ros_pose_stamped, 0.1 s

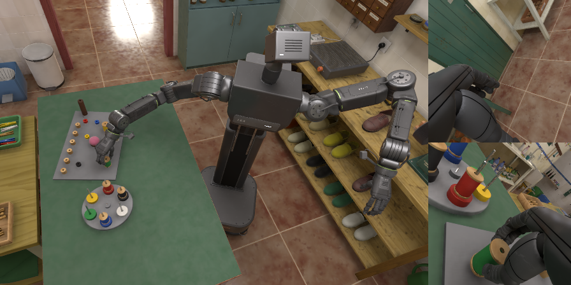R 310 -618 59, 17 -7 -98, 92 -36 18, 27, tips 13 20 104, 20 59 105, 5 60 105, -8 33 52, -17 33 47. L 392 410 333, 0 0 -100, -100 0 0, 81, tips 13 10 103, 18 -89 104, 3 -90 105, -11 -90 102, -24 -88 86. Base. Camera 920 -145 1156, -61 -1 -79, -18 98 12
right_pose: {position: {x: 0.3101, y: -0.6177, z: 0.0589}, orientation: {x: 0.822, y: 0.562, z: 0.051, w: 0.075}}
right_gripper: {position: 0.0267}
right_thumb: {thumb_x: 0.0131, thumb_y: 0.0200, thumb_z: 0.1042}
right_index: {index_x: 0.0197, index_y: 0.0592, index_z: 0.1052}
right_middle: {middle_x: 0.0053, middle_y: 0.0595, middle_z: 0.1052}
right_ring: {ring_x: -0.0081, ring_y: 0.0334, ring_z: 0.0522}
right_little: {little_x: -0.0174, little_y: 0.0332, little_z: 0.0472}
left_pose: {position: {x: 0.3925, y: 0.4100, z: 0.3334}, orientation: {x: 0.707, y: -0.707, z: 0.000, w: 0.001}}
left_gripper: {position: 0.0806}
left_thumb: {thumb_x: 0.0126, thumb_y: 0.0104, thumb_z: 0.1033}
left_index: {index_x: 0.0177, index_y: -0.0891, index_z: 0.1042}
left_middle: {middle_x: 0.0033, middle_y: -0.0895, middle_z: 0.1052}
left_ring: {ring_x: -0.0106, ring_y: -0.0901, ring_z: 0.1021}
left_little: {little_x: -0.0237, little_y: -0.0879, little_z: 0.0857}
base: {forward: 0.0000, left: 0.0000, turn_left: 0.000}

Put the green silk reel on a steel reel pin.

right_pose: {position: {x: 0.3510, y: -0.6143, z: 0.0915}, orientation: {x: 0.822, y: 0.563, z: 0.050, w: 0.075}}
right_gripper: {position: 0.0118}
right_thumb: {thumb_x: 0.0136, thumb_y: 0.0298, thumb_z: 0.1016}
right_index: {index_x: 0.0192, index_y: 0.0551, index_z: 0.1044}
right_middle: {middle_x: 0.0052, middle_y: 0.0527, middle_z: 0.1034}
right_ring: {ring_x: -0.0082, ring_y: 0.0335, ring_z: 0.0508}
right_little: {little_x: -0.0172, little_y: 0.0332, little_z: 0.0460}
left_pose: {position: {x: 0.3924, y: 0.4100, z: 0.3334}, orientation: {x: 0.707, y: -0.707, z: 0.000, w: 0.001}}
base: {forward: -0.0001, left: 0.0000, turn_left: 0.000}
